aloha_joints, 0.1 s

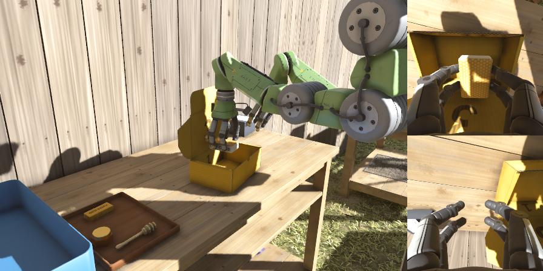R joints 0 -35 70 88 136 126 45, 480 -196 139, 37 1 -93, -2 100 0, 36, tips 18 -26 146, 18 26 146, -18 26 146, -18 -26 146. L joints -23 -6 81 33 52 -138 -14, 501 25 123, 0 1 -100, -2 100 1, 51, tips 18 33 146, 18 -34 146, -18 -33 147, -18 34 146. Torso joints 708. Base. Camera 30 887 480, 51 -80 -32, -84 -54 0
[-0.393, -0.110, 1.417, 0.569, 0.907, -2.406, -0.243, 0.40, 0.018, 0.033, 0.146, 0.018, -0.034, 0.146, -0.018, -0.033, 0.147, -0.018, 0.034, 0.146, 0.003, -0.613, 1.217, 1.537, 2.381, 2.192, 0.784, 0.29, 0.018, -0.026, 0.146, 0.018, 0.026, 0.146, -0.018, 0.026, 0.146, -0.018, -0.026, 0.146, 0.708, 0.000, 0.000, 0.000]

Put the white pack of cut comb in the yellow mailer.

[-0.476, -0.005, 1.350, 0.509, 0.879, -2.355, -0.195, 0.28, 0.018, 0.022, 0.144, 0.018, -0.017, 0.143, -0.018, -0.016, 0.143, -0.018, 0.016, 0.143, 0.004, -0.613, 1.218, 1.536, 2.382, 2.193, 0.784, 0.29, 0.018, -0.026, 0.146, 0.018, 0.026, 0.147, -0.018, 0.025, 0.146, -0.018, -0.026, 0.146, 0.708, 0.000, 0.000, 0.000]
